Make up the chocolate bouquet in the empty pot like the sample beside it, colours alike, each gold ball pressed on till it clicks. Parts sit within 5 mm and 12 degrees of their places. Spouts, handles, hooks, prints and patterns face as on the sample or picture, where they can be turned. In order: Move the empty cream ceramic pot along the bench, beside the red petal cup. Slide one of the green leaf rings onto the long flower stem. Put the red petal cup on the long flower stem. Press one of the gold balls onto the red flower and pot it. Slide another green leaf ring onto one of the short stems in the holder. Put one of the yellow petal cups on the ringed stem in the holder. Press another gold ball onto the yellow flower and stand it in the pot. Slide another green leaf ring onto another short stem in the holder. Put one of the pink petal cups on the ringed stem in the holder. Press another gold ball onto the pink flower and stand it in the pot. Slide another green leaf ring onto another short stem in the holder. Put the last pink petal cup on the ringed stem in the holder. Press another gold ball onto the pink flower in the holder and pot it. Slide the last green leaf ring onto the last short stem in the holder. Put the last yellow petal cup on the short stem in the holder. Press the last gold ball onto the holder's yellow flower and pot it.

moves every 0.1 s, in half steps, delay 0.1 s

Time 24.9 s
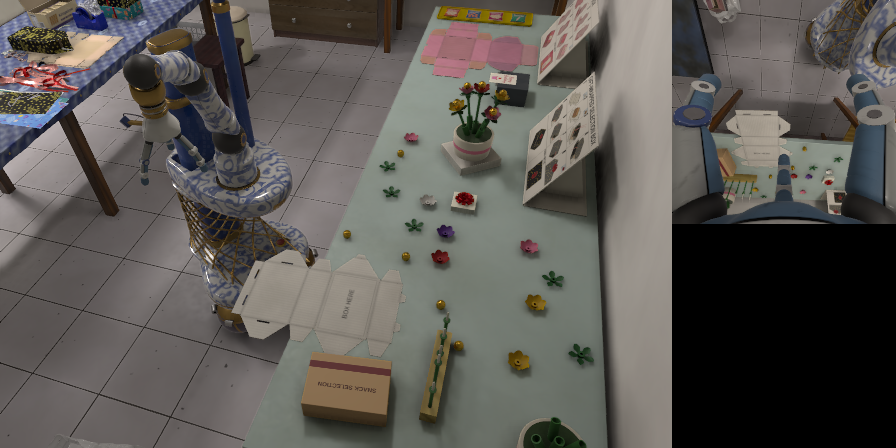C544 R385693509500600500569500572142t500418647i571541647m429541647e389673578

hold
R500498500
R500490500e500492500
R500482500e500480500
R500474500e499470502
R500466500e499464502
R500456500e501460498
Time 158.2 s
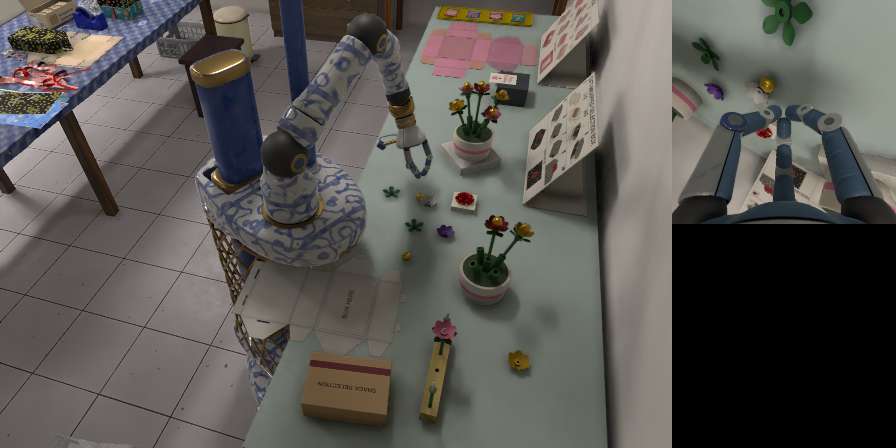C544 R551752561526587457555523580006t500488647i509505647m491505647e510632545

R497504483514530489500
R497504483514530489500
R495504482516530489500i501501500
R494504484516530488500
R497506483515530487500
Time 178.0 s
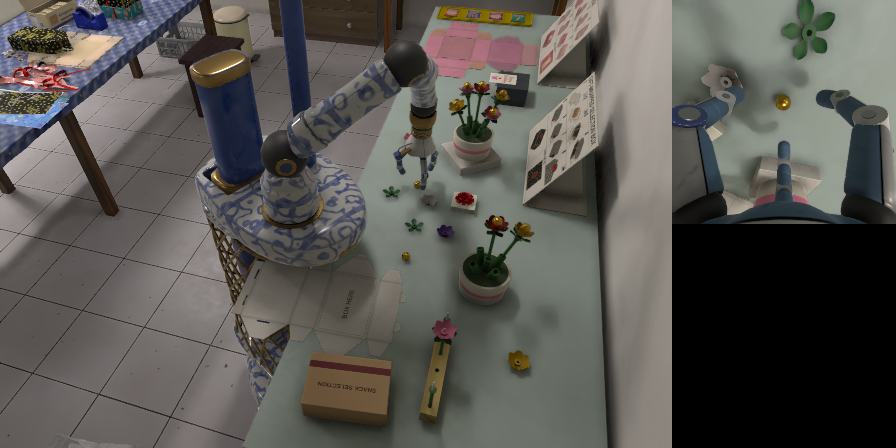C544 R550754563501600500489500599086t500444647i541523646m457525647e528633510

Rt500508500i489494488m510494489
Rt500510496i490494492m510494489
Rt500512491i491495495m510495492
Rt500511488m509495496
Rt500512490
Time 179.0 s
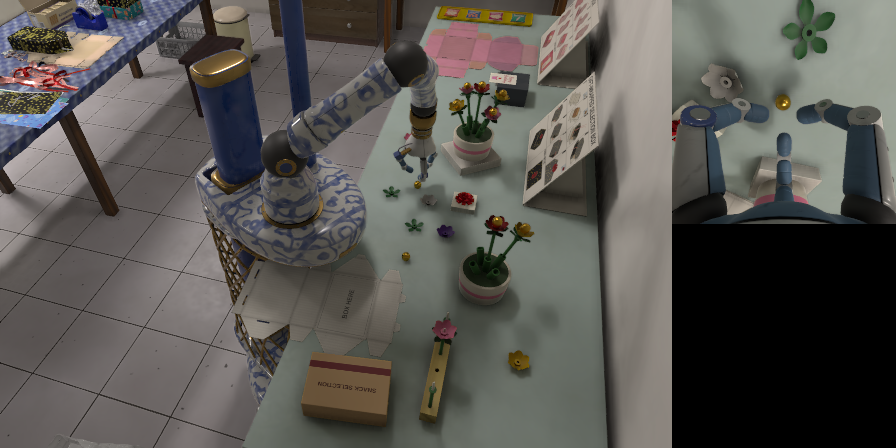C544 R550754563501600500489500599033t500474632i520512632m480512632e528633510

Rt500504499i500500501m500500501
Ri502501502
Rt500504500
Rm498501501
hold
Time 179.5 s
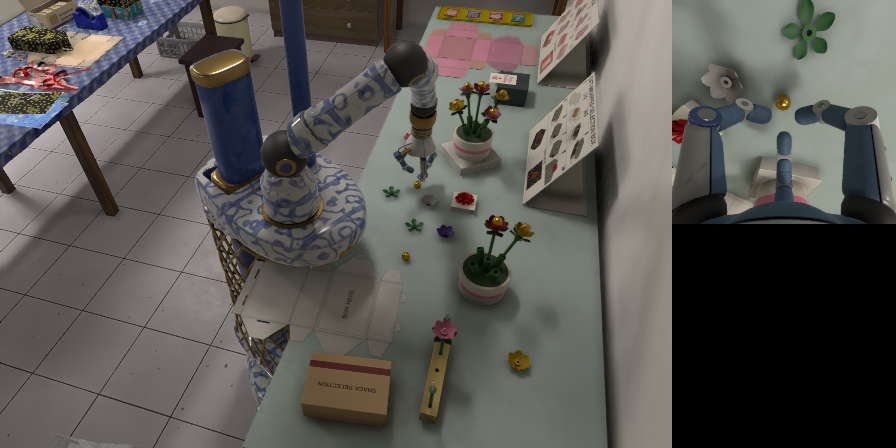C544 R550754563501600500489500599030t500477633i519511633m481511633e528633510

R500506500502506501500
R501516498502516501500
R501528498500522500500
R501536498500524500500
R501536498500518500500
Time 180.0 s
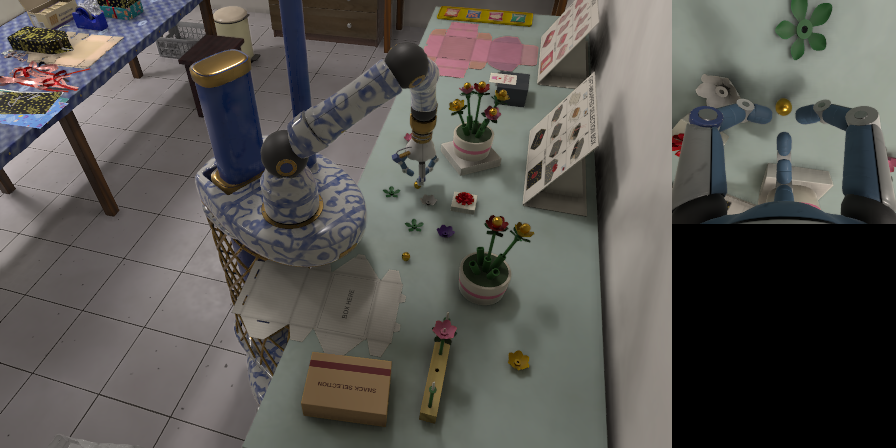C544 R551759562500600500501500600030t500477633i520511633m480512633e529635512

R501532498
R500522500
R500510500
hold
hold
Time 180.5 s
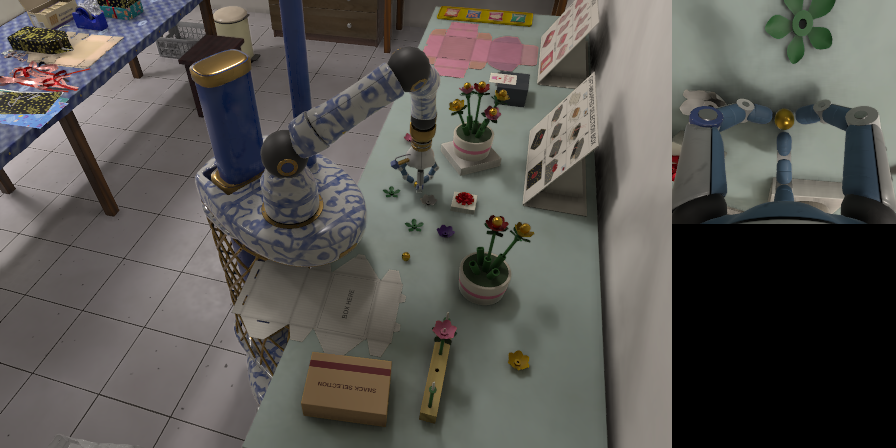C544 R551765562500600500507500600030t500477633i520511633m480512633e531639515

Rt500506500i496497500m505497500
hold
Ri495497500
Rt500504500i495498500m505497500
Ri495498500m505497500
Rt500499499i499499499m501499499
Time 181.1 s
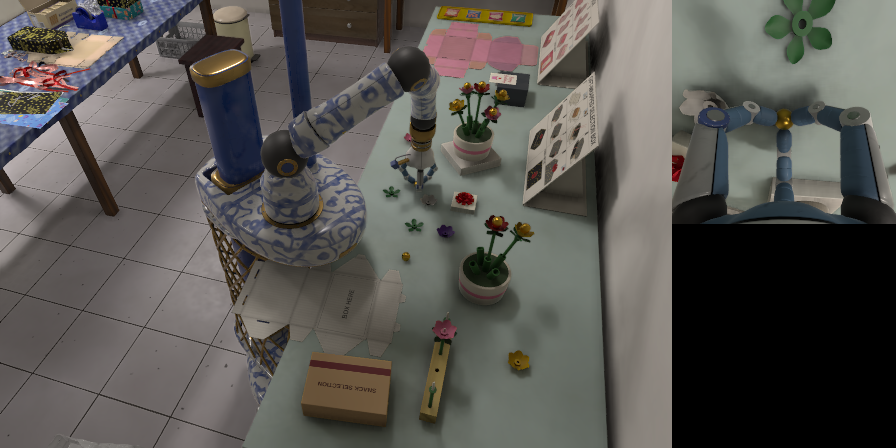C544 R551765562500600500506500600018t500483633i515508633m485509633e531639515

Rt500502497i495497496m505497496
hold
R500492500t500504498i494497497m506497497
R501474498m506497497
R499458482500506500500t500505498i493497496m507497496
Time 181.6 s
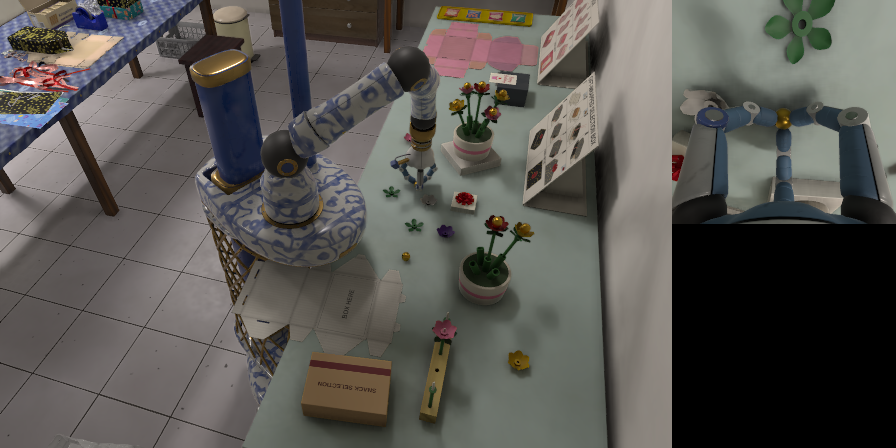C544 R551764562500600500506500600017t500483632i514508633m486508633e531639515

R497450457500518500500i492496495m507496495
R498448431500526500500t500506497m508495495
R498450411499532502500i491495494m509495494
R498452401499538502500
R498454396499538502500t500507496i489494493m510494493
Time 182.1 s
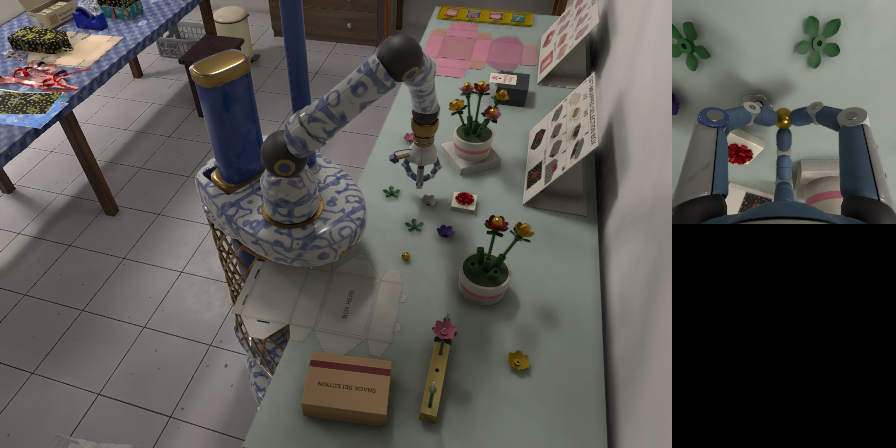C544 R550752549501600500524499597016t500483633i514508633m486508633e524626504

R496456395499538502500
R497460398500538500500t500509495i488493492m511493492
R497464398500538500500t500509494i487493491m512493491
R497468398499538502500
R498474396499538502500t500510493i486492489m513492490
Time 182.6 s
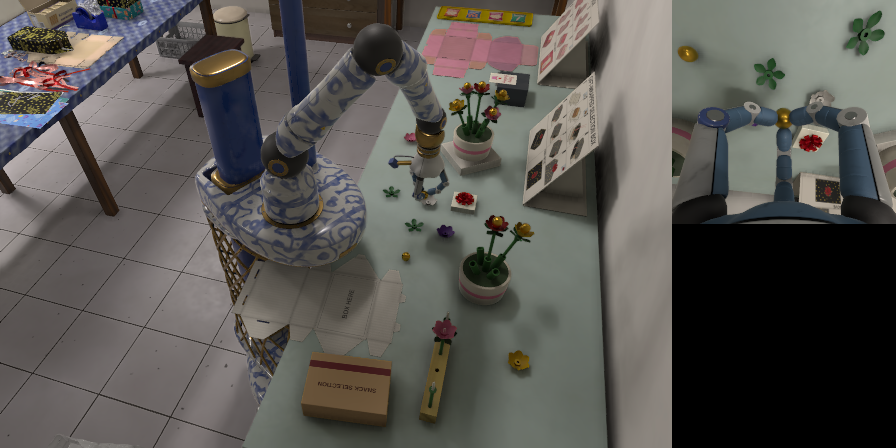C544 R549740521501600501556499583016t500483633i514507633m487508633e511613488

R498478396497538501500
R497478398497540501500t500511493i484492488m514491489
R497478398499538502500
R495480397499538502500t500512492i483491487m515490488
R497480398500538500500i483490486m516490487
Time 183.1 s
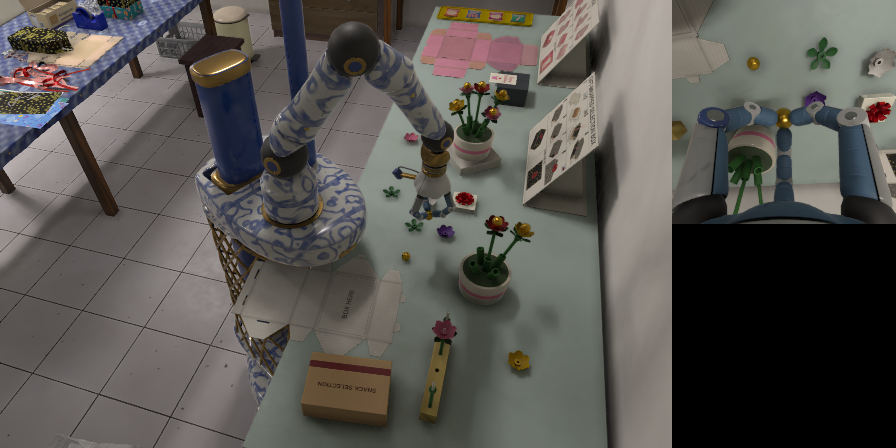C544 R547734494500600501582500557016t500483633i514507633m487508633e499608477

R497480398498538499500t500513491i482490485m517489486
R498480396497538501500
R497480398499538502500t500514490i481490484m517489485
R497478398500538500500i480489483m518488484
R497478398498538499500t500515489
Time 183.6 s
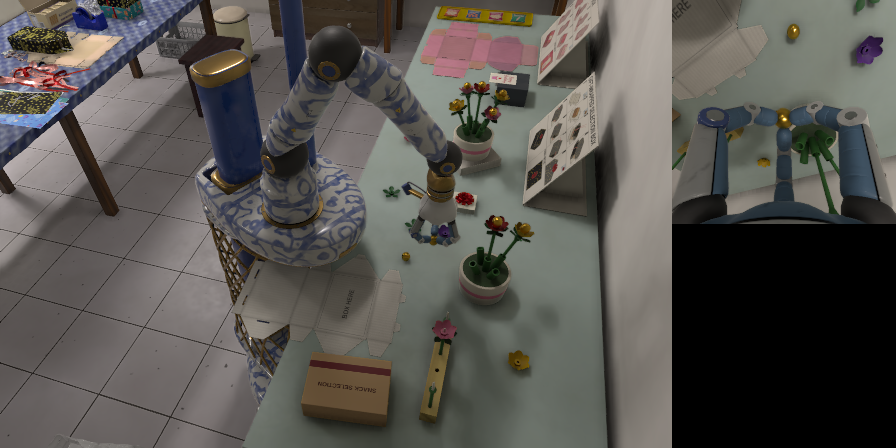C544 R546728466500600501597500525016t500483633i514507633m487508633e491606470

R497480398497538501500t500516489i479489482m519488483
R497482398499538502500t500516488i478488481m520487482
R498486396500538500500
R498490396498538499500e496518459
R497498398498538499500
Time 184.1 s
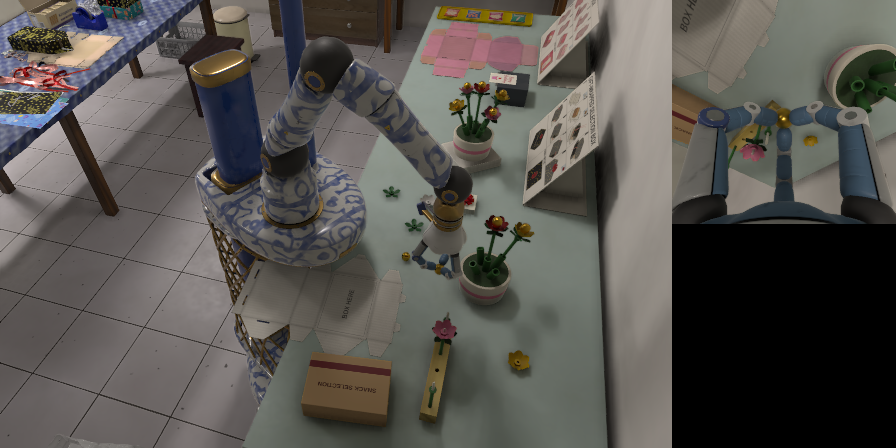C544 R545723438500600501599500489016t500483633i514507633m487508633e488608462

R496506400498538499500
R498510401498538499500
R499512414499532502500
R498512440499522502500
R499508467498512499500
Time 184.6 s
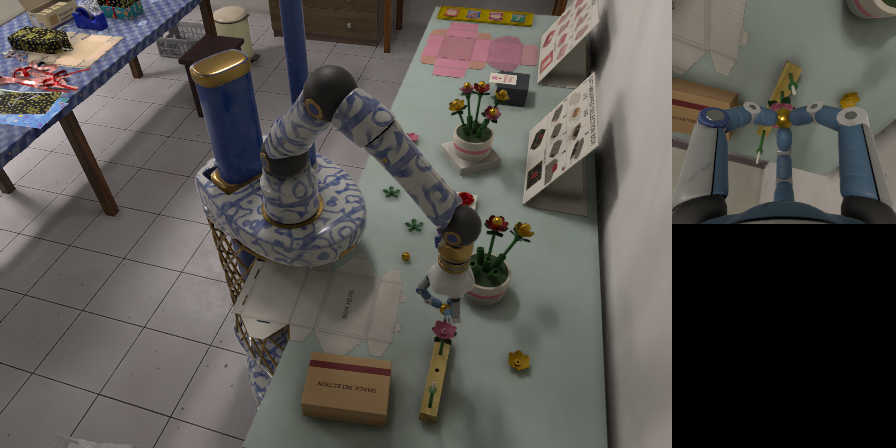C544 R543725412499600501590501457016t500483633i514507633m487508633e490615450

R499502487498506499500
hold
hold
hold
hold
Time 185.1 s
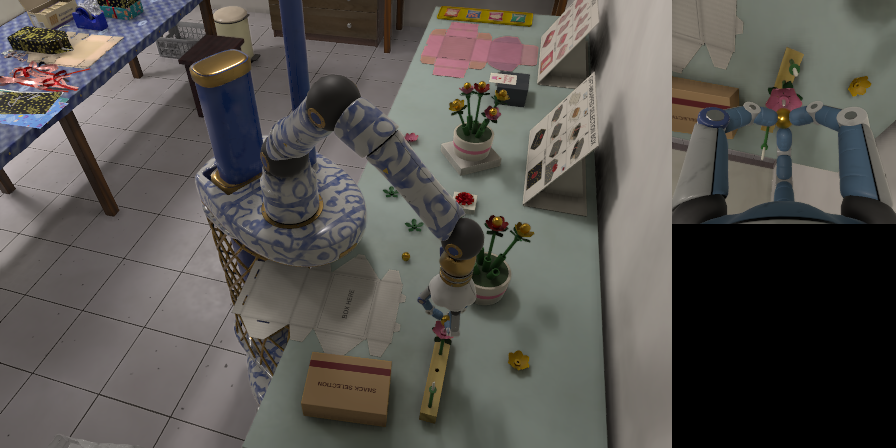C544 R543726408499600500587501451016t500483633i514507633m487508633e490617449

hold
R501498503m519486483
hold
hold
hold
R500512500498494499500
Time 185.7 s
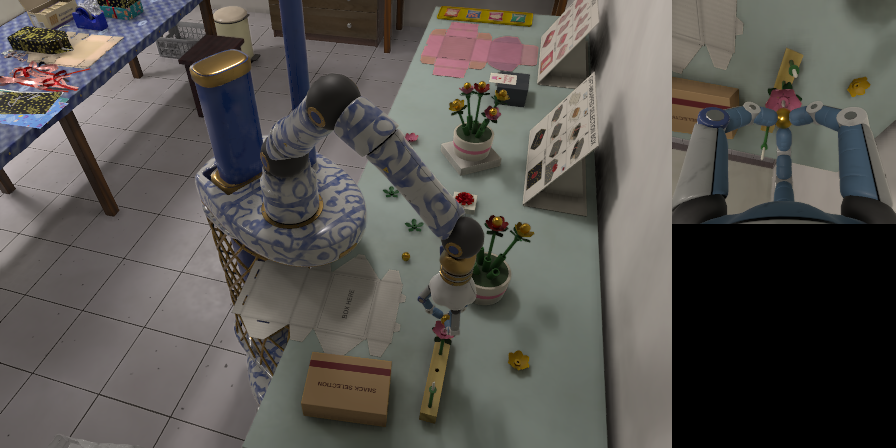C544 R543726408500600500587501451016t500483633i514507633m487508633e490617449

R500524500498490499500
R500526500
R498520499500496500500
R499516497
R501518498
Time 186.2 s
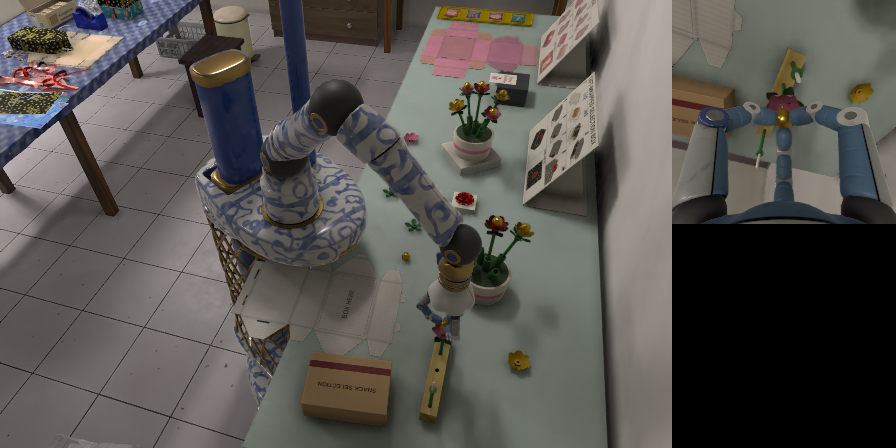C544 R543731408500600500590500456016t500483633i514507633m487508633e491619447

R501520498
R500518500
R500520500
R500526500
R498528499m521488482
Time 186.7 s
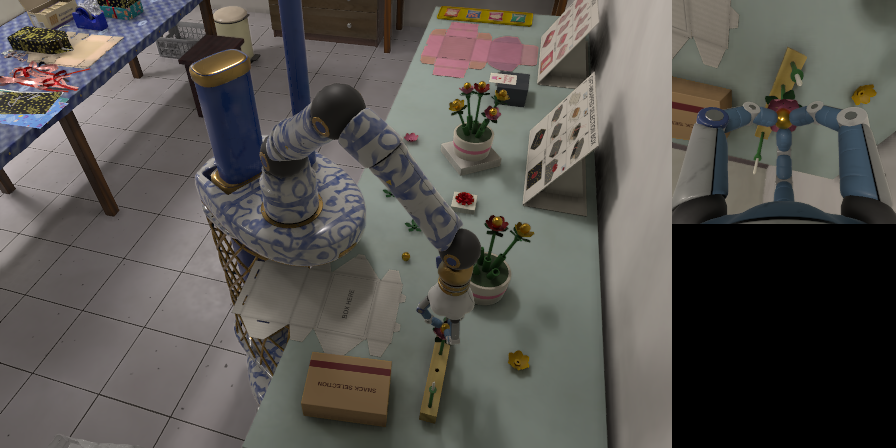C544 R544733408500600499590499456017t500483632i514507633m487508633e493620446

R497524501
R497516501
R498506499
R498496499
R498482499
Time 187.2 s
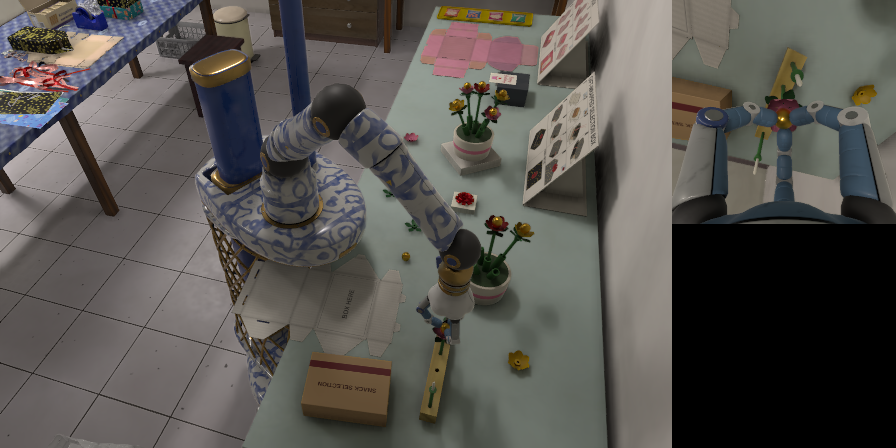C544 R543733408500600500590500456016t500483632i515507633m487508633e492620446

R498466499
R500452500
R500444500
R500442500
R500452500
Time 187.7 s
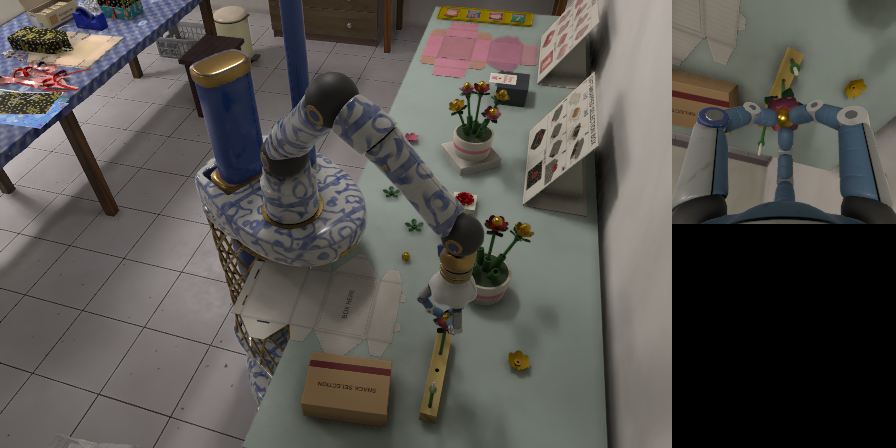C544 R543722408500600499590500456016t500484632i516506633m489509633e490616449

R500468500
R501484498i476490480m518486482
hold
hold
hold
hold
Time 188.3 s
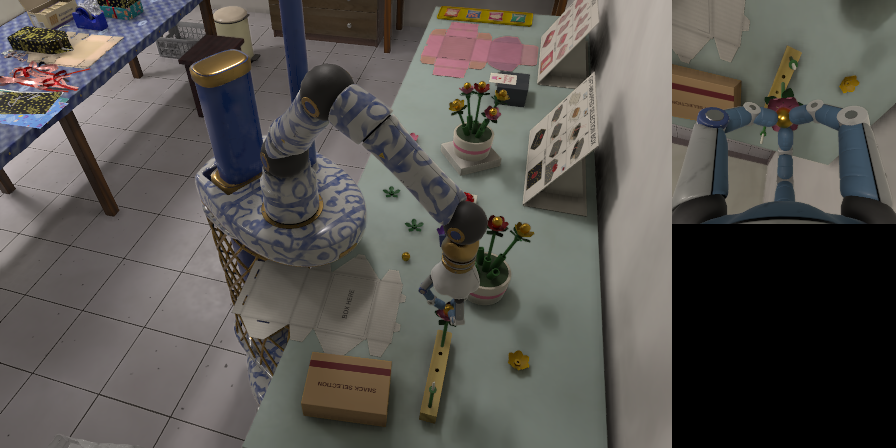C544 R543717407500600500590500456016t500484632i516506633m489509633e488614452

hold
R515494500503500499500
R537486501506498501500
R566478505514494502500
R589472511521490503500
R602472521524488504500i475491480m517485482
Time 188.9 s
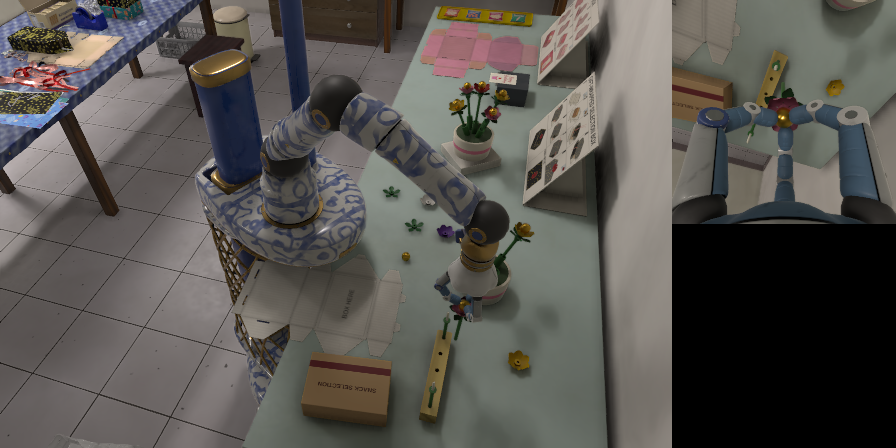C544 R554713408499600507591504459016t500484632i516506633m489509633e492618449

R603476535527488503500
R594480555527488503500
R579484572527488503500
R567492587525490502500
R552498589523490502500
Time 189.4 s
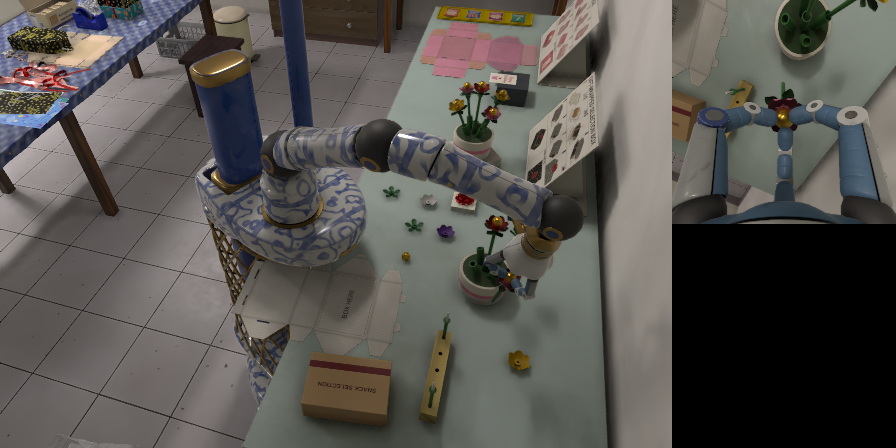C544 R578707422494595530595516471016t500484632i515506633m488509633e511638444

R536500573519492502500
R520502548513496501500
R509502524506498501500
hold
hold
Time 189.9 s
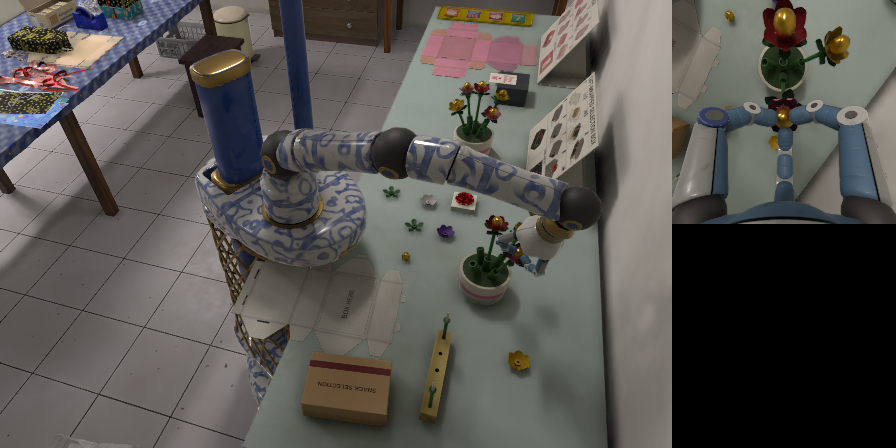C544 R585707436491591541596520478016t500484632i515506633m488509633e519645448

hold
hold
R498508504
R499516508
R497516507
R497514507
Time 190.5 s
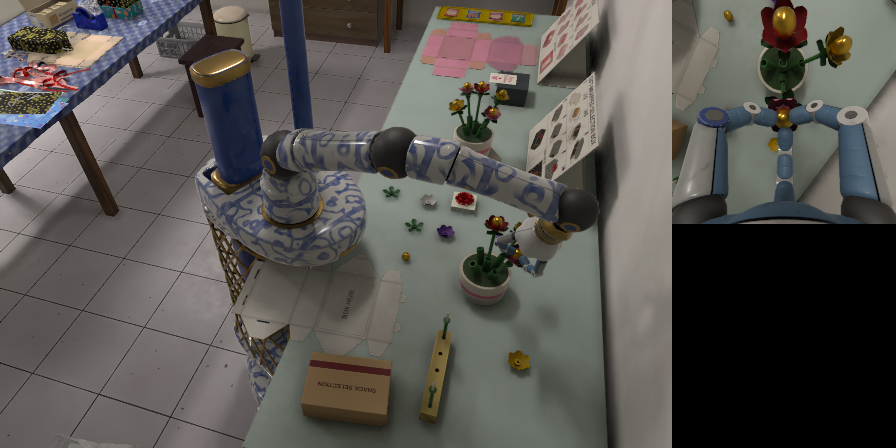C544 R585710437491591541596520478016t500484632i515506633m488509633e519645448

R497516507i475492480m517484483
R499516508
R498522510499498502500
R497528512
R497526512500500500500
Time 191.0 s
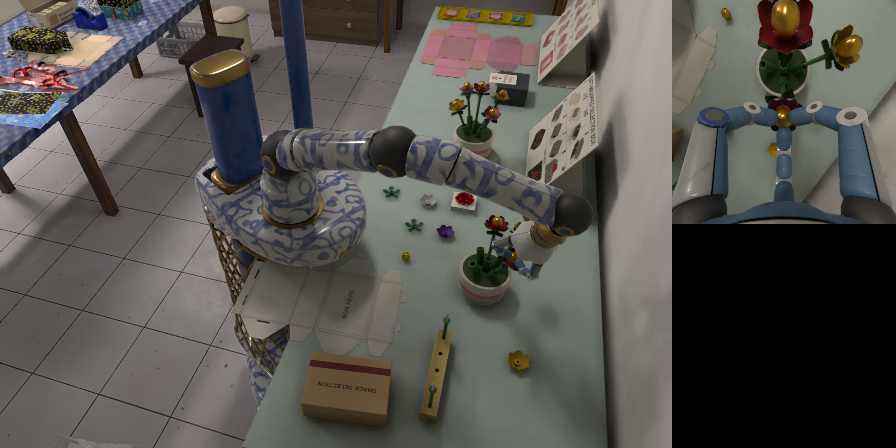C544 R584714439490591541596520479015t500483633i514507633m487508633e518644447

R496520509t500513491i482492486m514489487
Rt500504497i493497496m505496496
R499502502t500499500i501500500m499500500
Rt500498500i501501500m499501500
Rt500498500i502501500m498501500
Rt500497500i503502500m497502500
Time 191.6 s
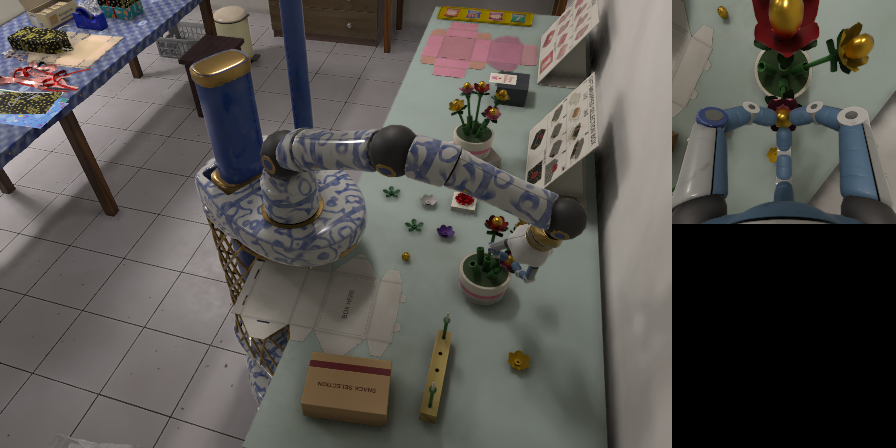C544 R584718441490591541596520479017t500482633i515507633m487508633e518643447

R500500500t500496500i505503500m494503500
Rt500497500i503503500
Rt500499500m497502500
hold
R500496500
R501484494
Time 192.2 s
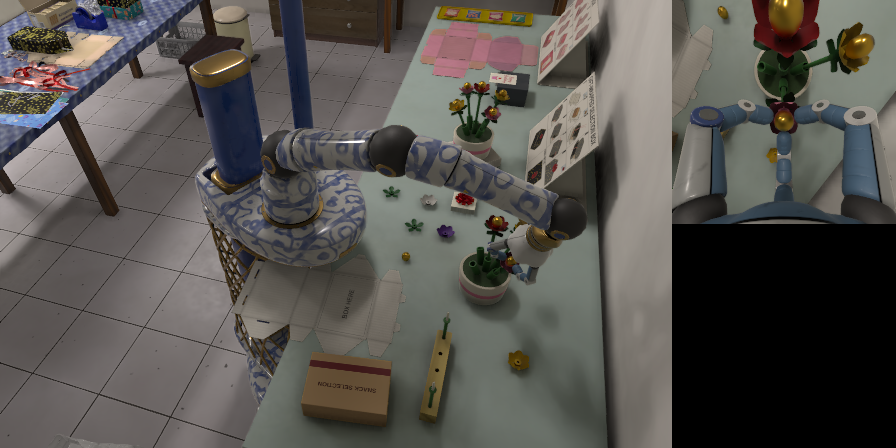C544 R584719441490591541596520479027t500478633i519510633m481511633e518644447

R500468489t500501500i499500500m500499500
R487446499498498499500t500503499i496498498m503498498
R469430515495496498500t500502500i498499500m502499500
R448426534493494497500t500502499i497498498m503498498
R433436551491492496500t500500501i501500501m500500501e426398528
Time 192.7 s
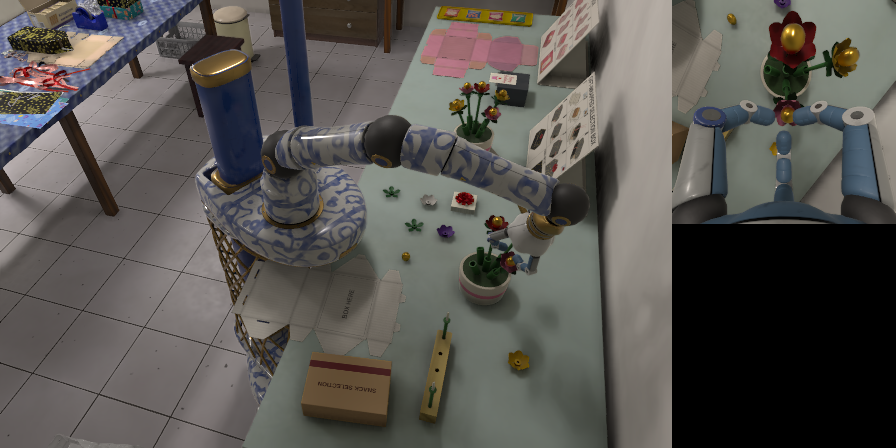C544 R581708441490592539596519480023t500481632i516510632m483510632e514636449

R425466565489492495500
R421496574486490496500i501501501
R428528578488490497500
R438550575488490497500
R446564572491492496500
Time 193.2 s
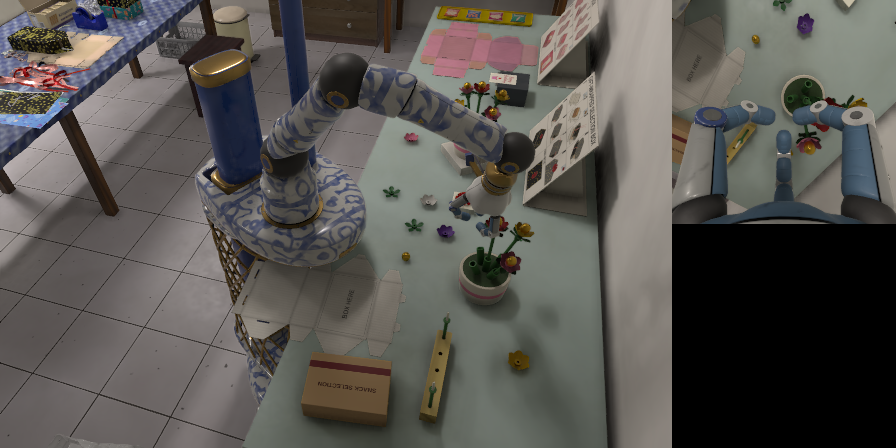C544 R563702458492596528598512485023t500481633i517510633m483510633e495612461

R450570572491492496500
R457574573489492495500
R462574575489492495500
R466572577491492496500
R470572578491492496500
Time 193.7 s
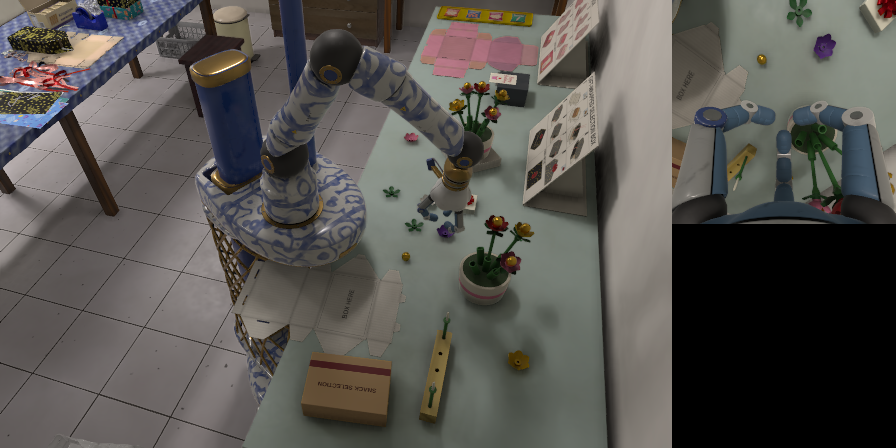C544 R552720476494598519599507491023t500481633i517510633m483510633e493607470

R473572580489492495500
R476572583489492495500
R482570584489492495500
R486570586491492496500
R489568585491492496500
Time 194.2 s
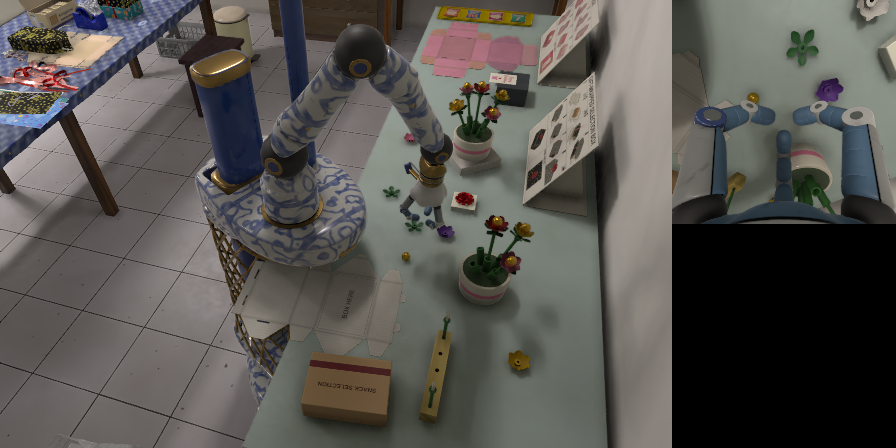C544 R544742500497600507600503499023t500481633i517510633m483510633e505610481

R491564579491494496500
R493548560494494495500
R496530540495496496500
R496512518
R499504506
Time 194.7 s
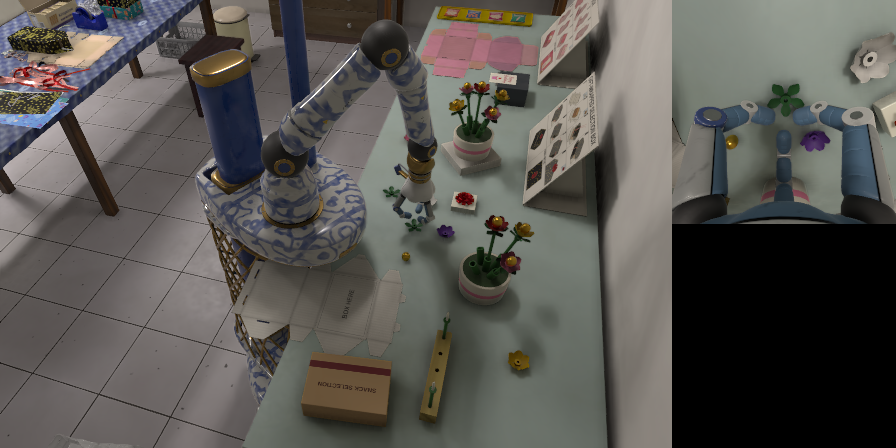C544 R543756517500600500600500505023t500481633i517510633m483510633e517618502

hold
hold
R500512500
R500526500
R501536498
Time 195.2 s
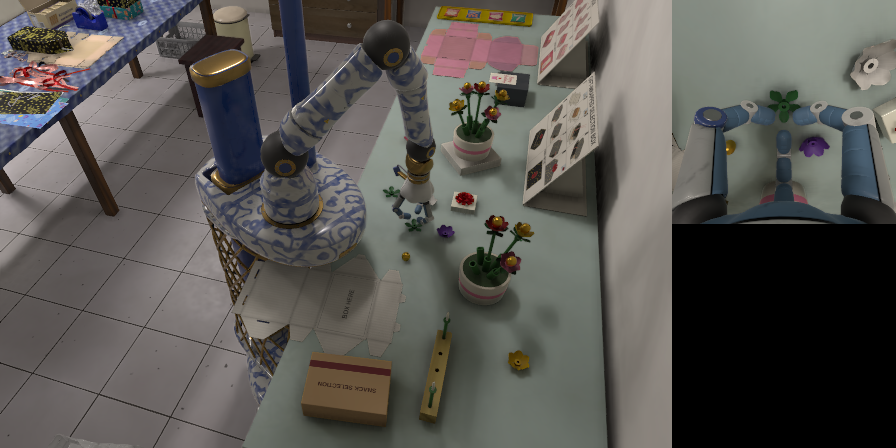C544 R543759518500600500600500505023t500481633i517510633m483510633e517619504

R499536497
R498532499
R500524500
R500514500
Rt500503500i498498500m502499500
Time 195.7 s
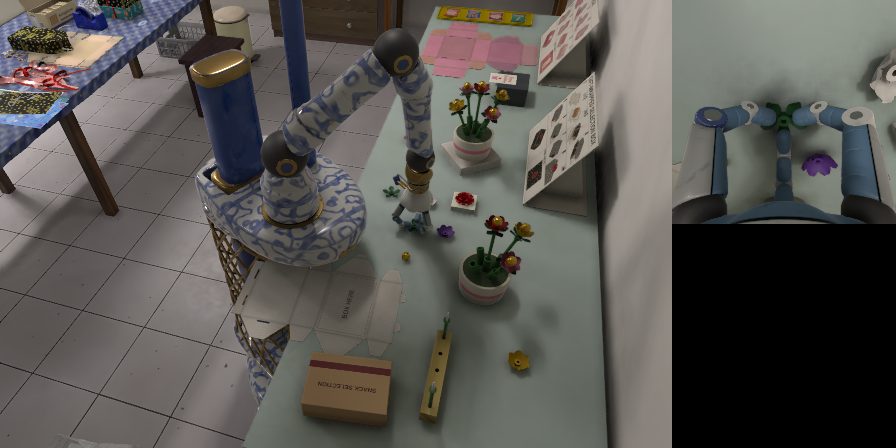C544 R543766518500600500600500505021t500482632i516510632m484509632e523625507

Rt500504500i497498500m503498501
Rt500504501i497498501
Rt500503501i497498501m502499502
Rt500499501i497498501m503499502
Ri501500500m503498501
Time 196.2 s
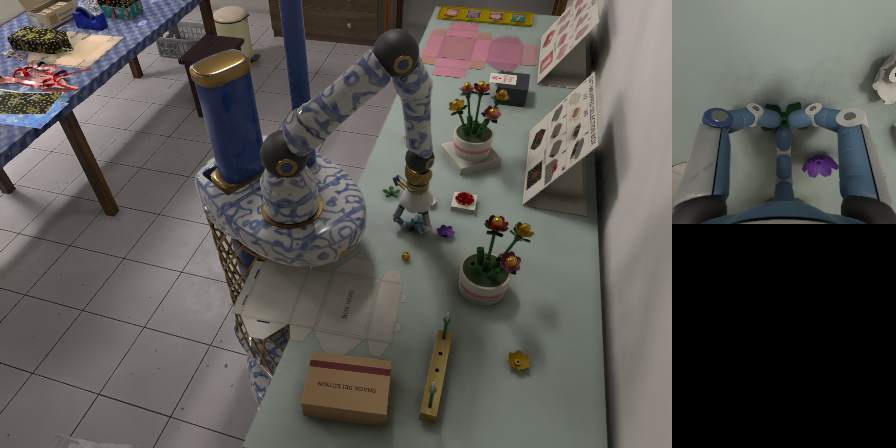C544 R543767518500600500600500505011t500487632i512507632m489506632e523626508

Rt500501500i499499499m501500500
Rt500504498i496498497m502499498
R499500502m502499498
R500486500
R501470494m503498498
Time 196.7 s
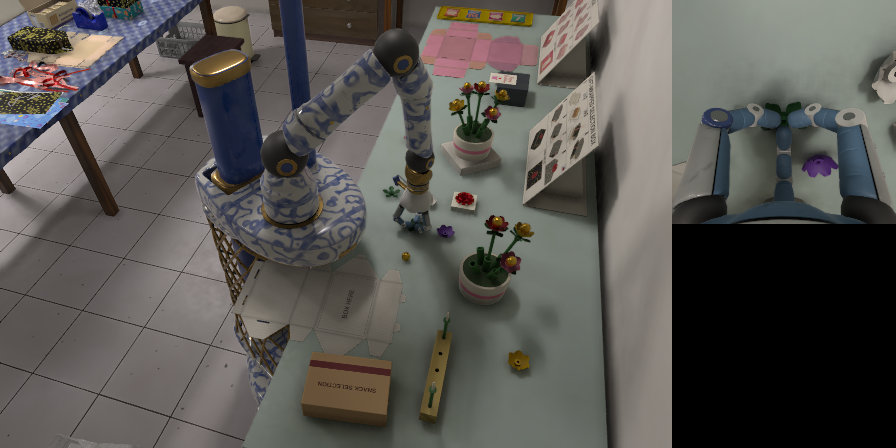C544 R543766518500600500600500505010t500487632i511507632m489506632e523625508

R501452474i495497497m504498497
R502442451
R505440425
R506444408
R506448402
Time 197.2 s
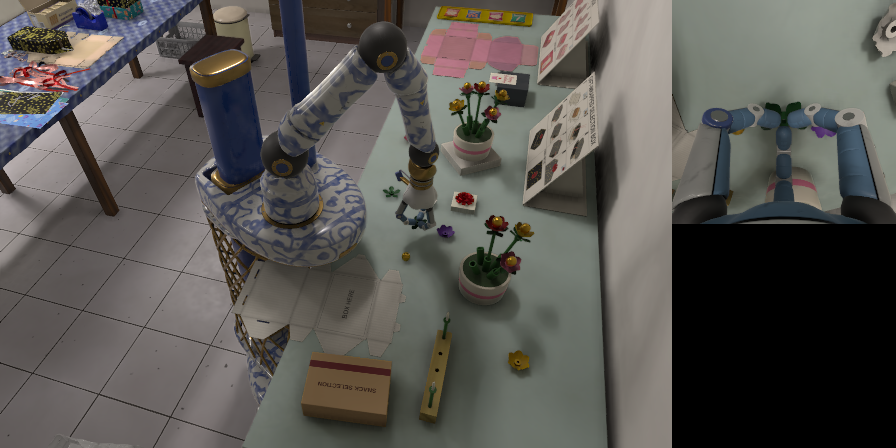C544 R543753506501600500600499505010t500487632i511507632m489506632e515616495

R507452400
R505456399
R506460398
R507464396
R507466396
